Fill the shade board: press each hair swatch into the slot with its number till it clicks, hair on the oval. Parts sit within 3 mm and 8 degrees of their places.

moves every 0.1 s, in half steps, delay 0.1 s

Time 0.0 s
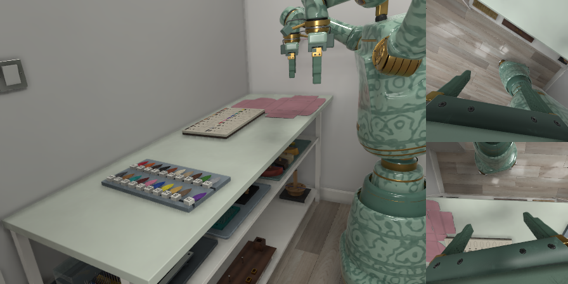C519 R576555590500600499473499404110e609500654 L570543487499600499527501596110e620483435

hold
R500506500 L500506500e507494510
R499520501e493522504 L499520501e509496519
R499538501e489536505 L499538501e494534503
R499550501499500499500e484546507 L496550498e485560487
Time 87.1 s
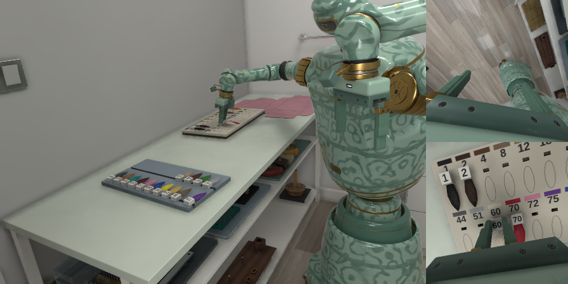C519 R500612638479597515552498586022e583557642 L570562410503600500474501597110e637500389

R500516500
R501524501
R501536501
R499544501e494512497
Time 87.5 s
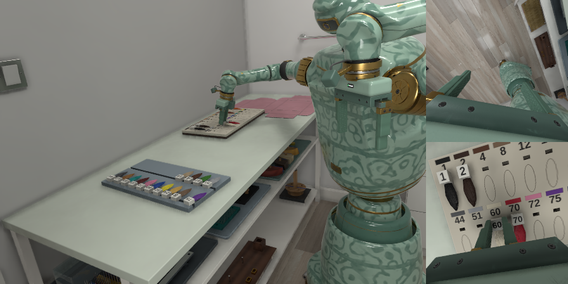C519 R500615638478596515552498586022e583557642 L570562410503600500475501597110e636500389

R500532500e497506500
Re496506498
hold
hold
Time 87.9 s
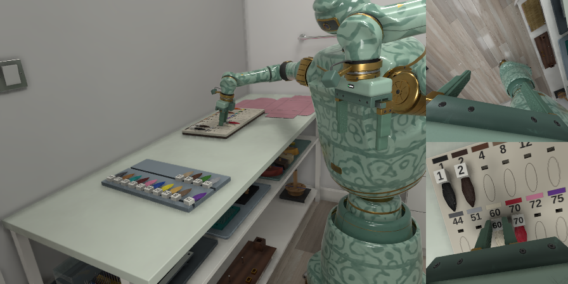C519 R500615638478596515552498586022e583558642 L570562409503600500475501597110e636500389

R500524500
R500514500
R500504500
R500496500
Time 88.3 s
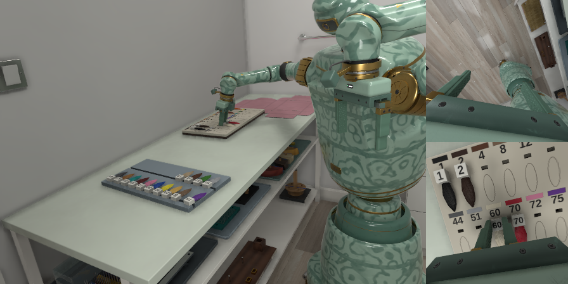C519 R500615638478596515552498586022e583558642 L570562410503600500474501597110e636500389

R500494500
hold
hold
R500494497499498499510
R500494497499498499507
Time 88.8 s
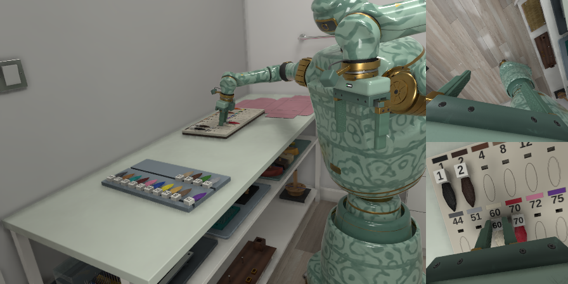C519 R500615638478596515552498586022e583558642 L570562410503600500474501597110e637500389

hold
R501500501
R501498501
R501486501
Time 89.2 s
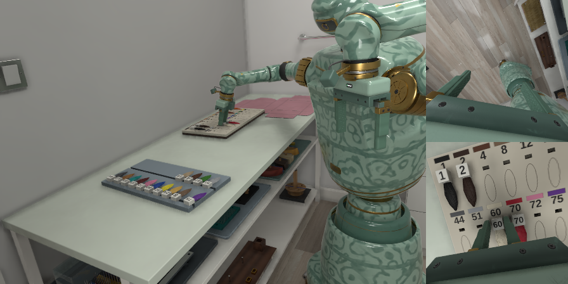C519 R500614638479597514551499586029e583557642 L570562410503600500474501597110e637500389

R500472497
R493456481500494500500
R484450460501488501500
R468466428501476504500
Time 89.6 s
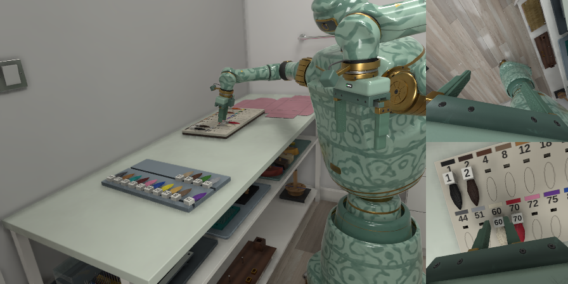C519 R499607636478597514549499587029e581556642 L570562410503600500474501597110e637500389

R453490401501466507500
R449502388501462507500
R452504386503462509500
R453502384501462507500
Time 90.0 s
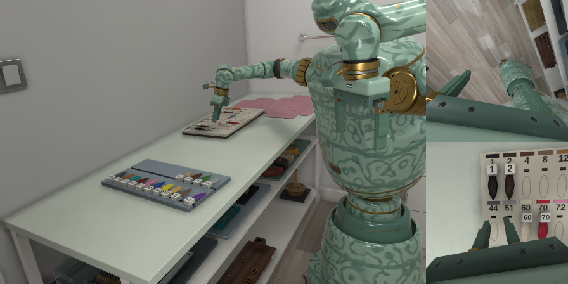C519 R489605615471595509527499596029e569552640 L570562410503600500474501597110e637500389

R455502383501462507500
R456502381500462506500
R459502379498460507500e422476467
R462500379498460507500e423472460
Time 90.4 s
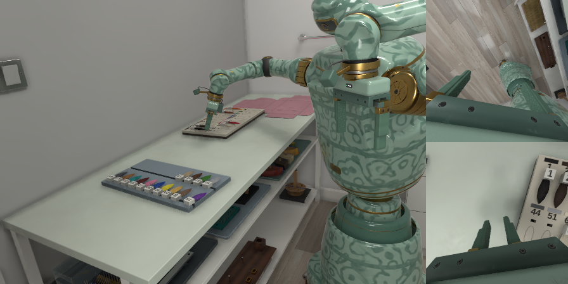C519 R480606590466594501499499600029e553547634 L570562410503600500474501597110e637500389

R463498380498462507500
R468500379497462506500
R469500378496460507500
R472500375496460507500
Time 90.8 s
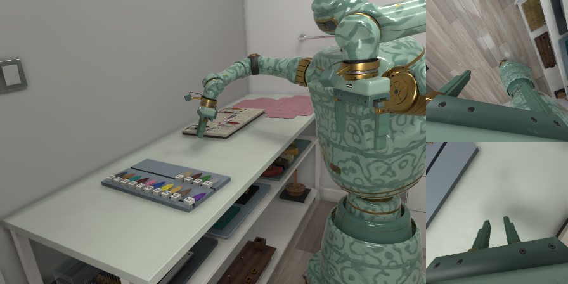C519 R473606564464593490471499596029e537543623 L570562410503600500474501597110e637500389

R473500376496460507500
R478500375496460507500e440492431
R479498374496460507500
R482498374494460506500
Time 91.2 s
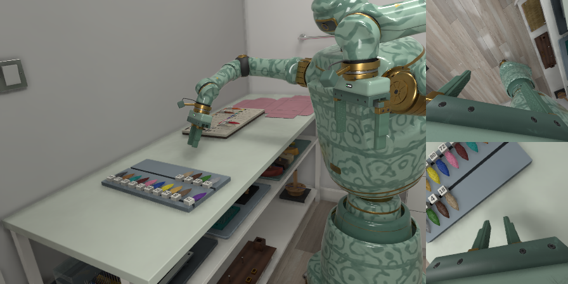C519 R468607538465591477445500583029e524542608 L570562410503600500474501597110e636500389

R483500375494460506500
R487500385494464506500
R490498399496468504500
R491498426496476504500
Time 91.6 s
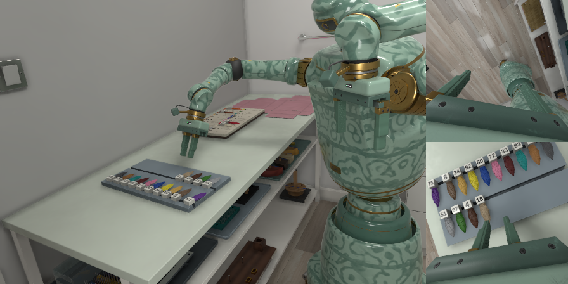C519 R465607513470589465424500565029e515544592 L569562410503600500474501597110e636500389

R494500456497486503500
R498498480497494503500
R499498493499498501500
R500498500
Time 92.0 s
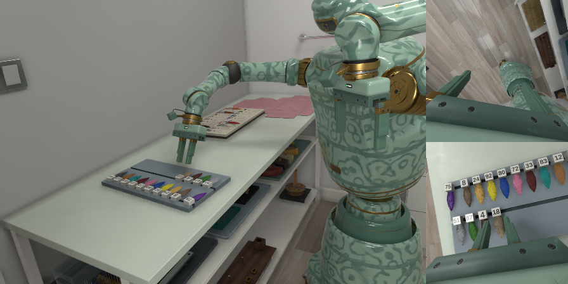C519 R464607504472588461418500558029e513545588 L570562410503600500474501597110e636500389

hold
hold
hold
hold
R495504491
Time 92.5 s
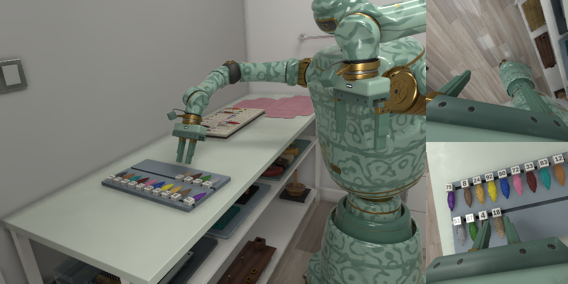C519 R463607504472588461418500558029e513545588 L570562410503600500474501597110e637500389

R488512481
R481522471
R478528468
R484530480
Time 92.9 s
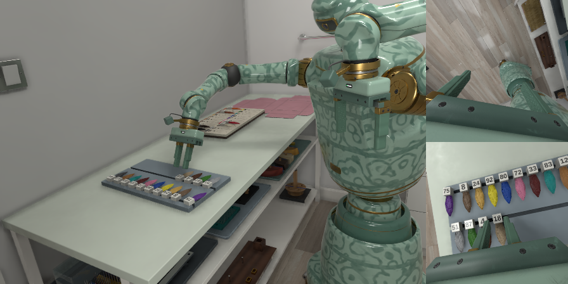C519 R460611499473588461418500558029e512548581 L570562410503600500474501597110e637500389

R494532494
R500526500
R501520501
R501510501e500498500
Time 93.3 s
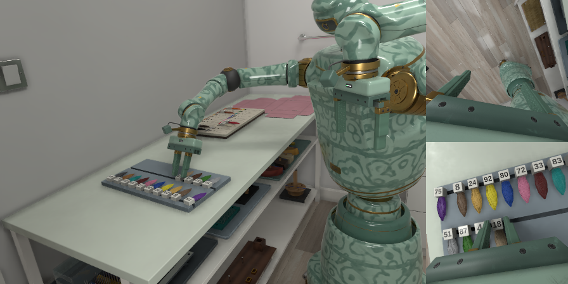C519 R459617498472588461418500558029e511551580 L570562410503600500474501597110e636500389

hold
hold
hold
R500498500500500500471
hold
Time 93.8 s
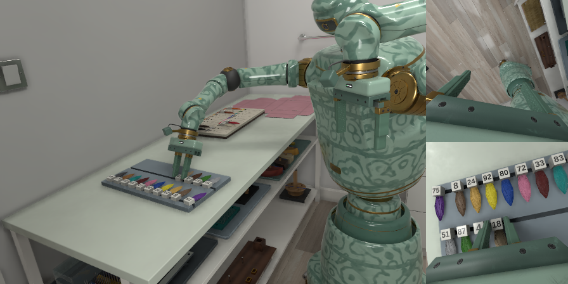C519 R459618498472588461418500558029e511551579 L570562410503600500474501597110e637500389

hold
hold
hold
R501486499
R503468503
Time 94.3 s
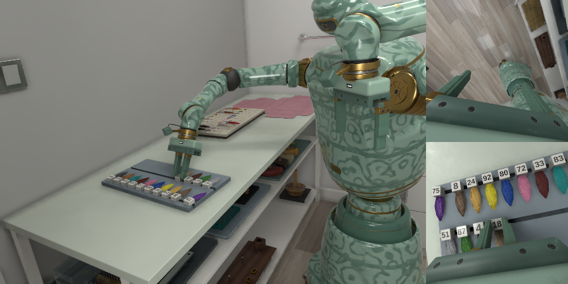C519 R459617498472588461418500558022e511550579 L570562410503600500474501597110e636500389

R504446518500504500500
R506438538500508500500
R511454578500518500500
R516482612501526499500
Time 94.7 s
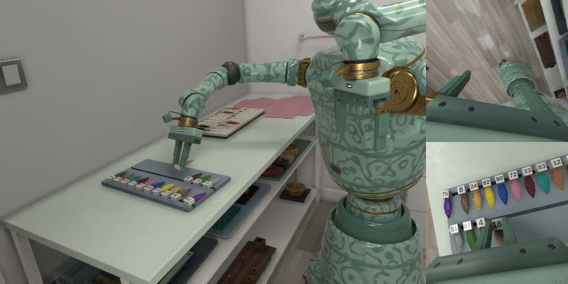C519 R460606507469588463423500563022e514544588 L570562410503600500474501597110e637500389

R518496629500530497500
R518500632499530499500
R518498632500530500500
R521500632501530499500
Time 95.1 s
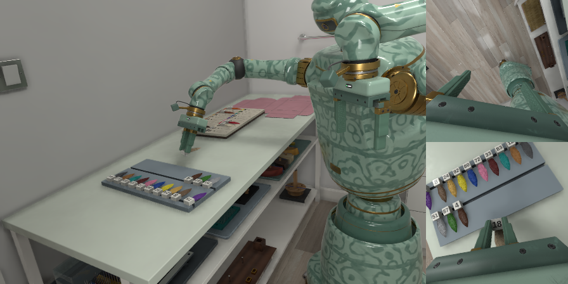C519 R464605534462587469438500578023e524544610 L570562410503600500474501597110e637500389

R521500632501532499500e570502582
R519500633500532500500e574504575
R521498632501530499500e578506567
R521498632501530499500
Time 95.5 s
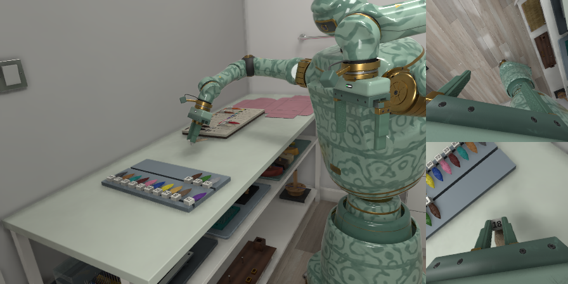C519 R468605562456588479457500590022e540545626 L569562410503600500474501597110e637500389

R524498632500532500500
R522502634500532500500
R521498632501532499500
R522498631501530499500
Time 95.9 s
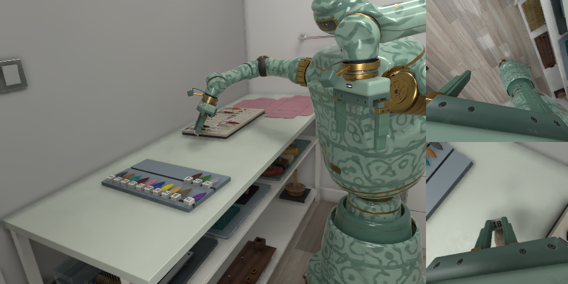C519 R472604590453588489479500598022e558549636 L570562410503600500474501597110e637500389

R525498631500530500500
R525498631500532500500
R525498631500532500500e562518513
R524498632500530500500e555518508
